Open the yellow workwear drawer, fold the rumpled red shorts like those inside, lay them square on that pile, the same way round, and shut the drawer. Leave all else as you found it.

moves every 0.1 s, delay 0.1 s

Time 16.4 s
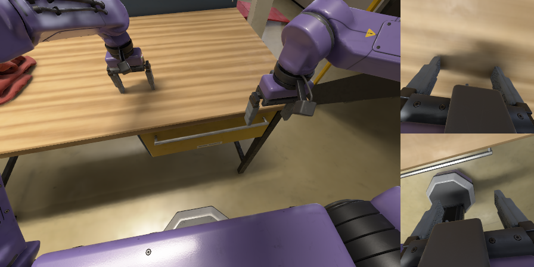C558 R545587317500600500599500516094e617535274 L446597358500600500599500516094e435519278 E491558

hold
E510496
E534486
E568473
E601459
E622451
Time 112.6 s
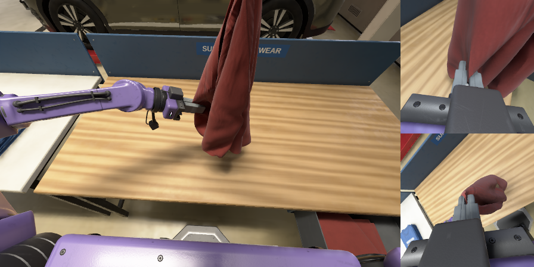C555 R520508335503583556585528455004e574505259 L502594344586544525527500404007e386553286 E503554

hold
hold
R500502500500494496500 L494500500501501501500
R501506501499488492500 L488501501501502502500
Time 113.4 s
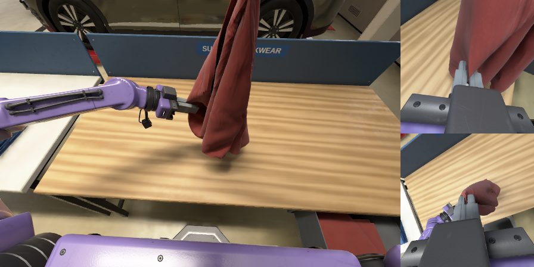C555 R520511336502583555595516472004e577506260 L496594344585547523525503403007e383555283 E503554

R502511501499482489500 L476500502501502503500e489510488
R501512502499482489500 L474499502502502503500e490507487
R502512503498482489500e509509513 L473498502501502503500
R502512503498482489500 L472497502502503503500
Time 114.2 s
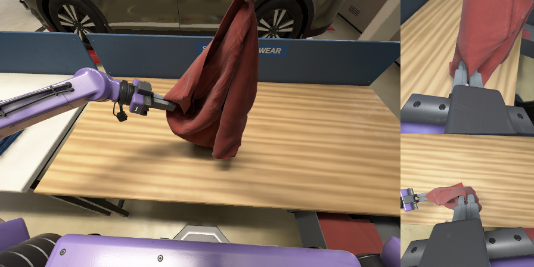C555 R522520338501585553598489516004e583511267 L477593346583552520518507402007e375561274 E503554

R502514503499482489500 L469491501502502503500
R502514503499482489500e508511512 L469490502501503503500
R503514503498483489500 L470488502501503503500
R503514503498483489500 L471486502501503503500
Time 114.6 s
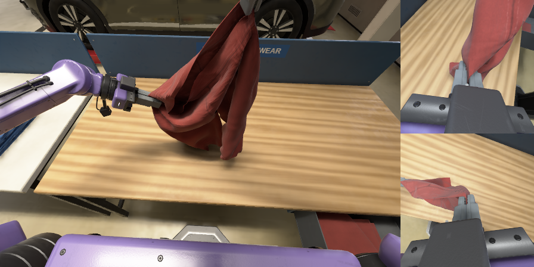C555 R522525339501586552590477537004e586514270 L466590347582555518515510402007e373562269 E503554

R503514503499482489500 L473485501502502503500
R502514502499482490500 L475484501502502503500
R502514502499482490500 L477484501501502503500
R503514503499482489500 L478483501501503503500
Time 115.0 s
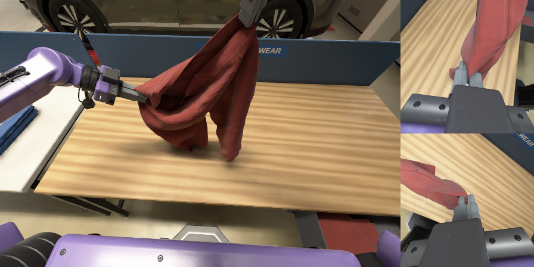C555 R523531340501586550576466556004e588518274 L457585347580557517512512402007e371562266 E503554

R503514503499482489500e505512511 L480483501501503503500
R502513503499482489500e504513511 L482483501501502503500
R502513502498482489500e503512511 L484483500501502503500
R502512502499482489500 L486483500501502503500
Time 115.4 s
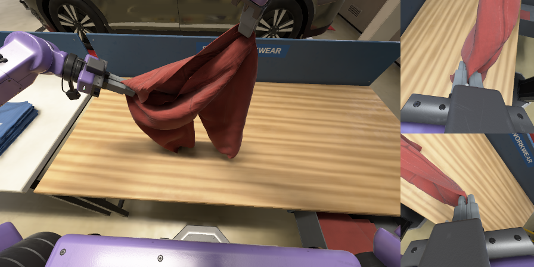C555 R524535341502587549557458571004e590522277 L449579348578560516509514401007e371561264 E503554

R502511502499482489500 L488484500502503503500
R502512502499483489500 L490485500502503503500
R503511502499483489500 L491486500502503503500
R502510502499482489500 L492487500501502503500
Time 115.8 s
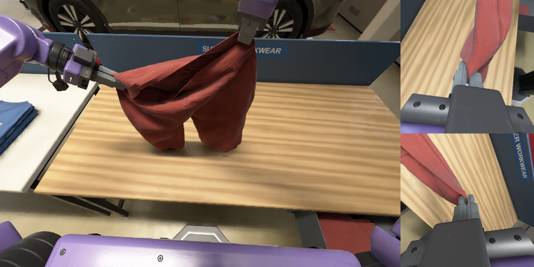C555 R525540342503587548534454582004e592525280 L445573348577563514505516401007e371560265 E503554

R502509502499482489500e502511509 L493488501501502503500
R502509502499483489500 L494489500501502503500
R501506501499489493500
R501503500499494496500
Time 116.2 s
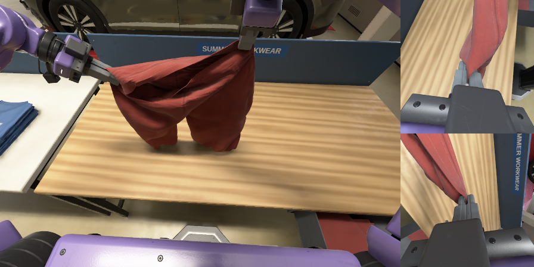C555 R525544343504588548510452587004e592529283 L443570348575565513502518402007e372558266 E503554

R500500499
hold
hold
L500499500
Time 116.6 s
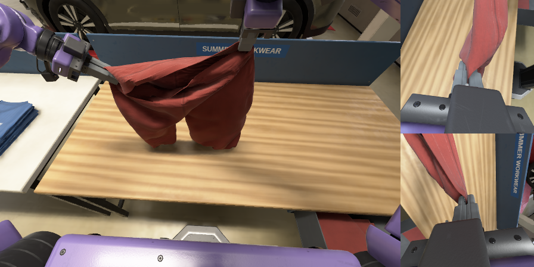C555 R525544343504588547506452588004e592530284 L442569348575565513502518402007e372557266 E503554

hold
hold
hold
hold
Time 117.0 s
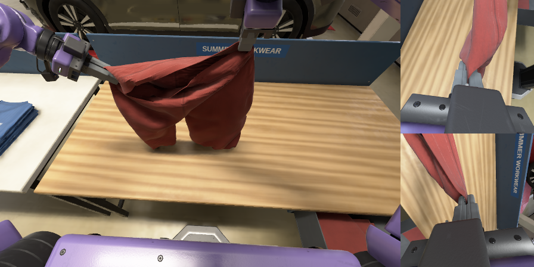C555 R525544343504588547506452588004e592530284 L442569348574565513502518402007e372557266 E503554

hold
hold
hold
hold
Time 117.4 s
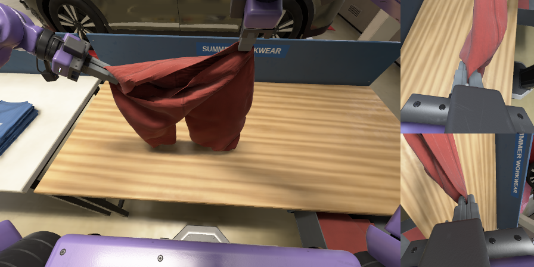C555 R525544343504588547506452588004e592530284 L442569348575565513502518402007e372557266 E503554

hold
hold
hold
hold
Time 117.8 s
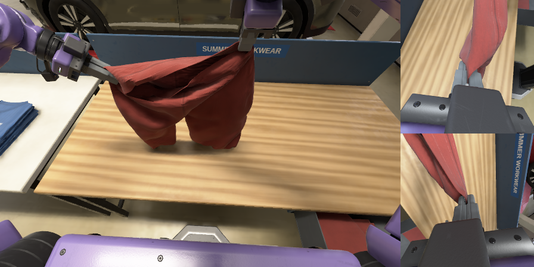C555 R525544343504588547506452588004e592530284 L442569348575565513502518402007e372557266 E503554

hold
hold
hold
hold
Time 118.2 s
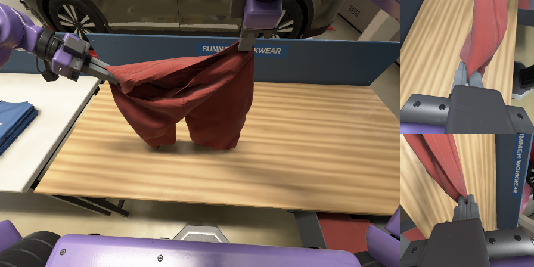C555 R525544343504588547506452588004e592530284 L442569348575565513502518402007e372557266 E503554

hold
hold
hold
hold
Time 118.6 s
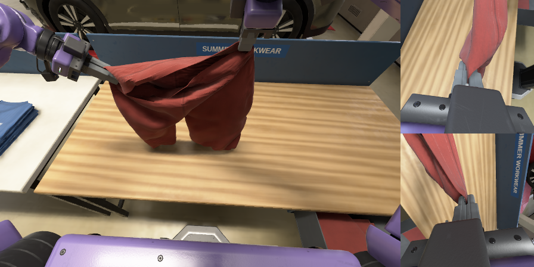C555 R525544343504588547506452588004e592530284 L442569348575565513502518402007e372557266 E503554

hold
hold
hold
hold
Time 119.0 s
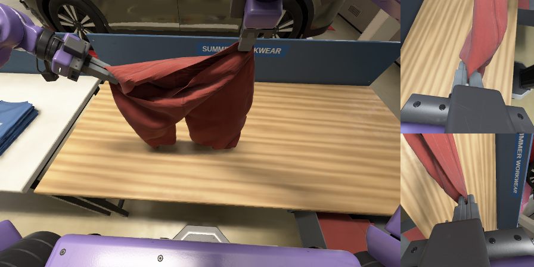C555 R525544343504588547506452588004e592530284 L442569348575565513502518402007e372557266 E503554

hold
hold
hold
hold
hold
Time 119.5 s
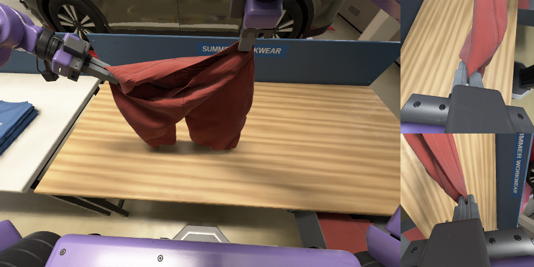C555 R525544343504588547506452588004e592530284 L442569348575565513502518402007e372557266 E503554

hold
R501502509 L501502509
R501505518499500500500 L501504519
R502508526498500500500 L502507528
R502510529497500500500e490511513 L502508532
R502511530497500500500e489513514 L502509532
